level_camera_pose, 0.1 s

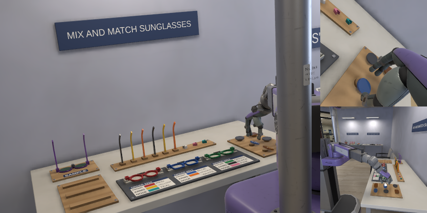R 363 486 1377, 0 100 0, -41 0 91, 47, tips 15 17 122, 24 78 123, 7 78 123, -8 32 78, -19 32 71. Base. Camera 534, -2 22 97, 99 10 0
R591622594500600500459500591047t500500500i500500500m500500500r500500500l500500500 B500500500

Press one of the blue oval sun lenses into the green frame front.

R592624595500600500459500591047
